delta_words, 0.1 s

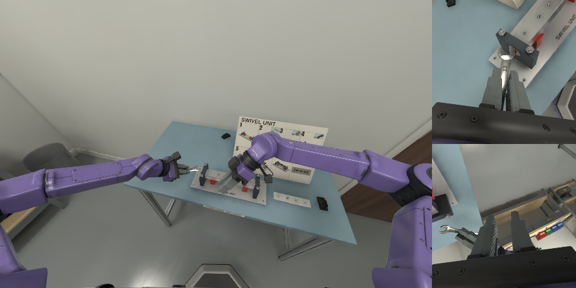R 25 469 256, -64 73 -25, -2 -34 -94, 24. L -142 569 393, 53 73 44, 28 34 -90, 13. Base. Camera 1553, 0 71 71, 100 0 0

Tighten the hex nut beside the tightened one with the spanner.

R right 0 L right 15 up 8 near 3 tipnear 1 ccw 12 tipright 1 close 13 B500500500
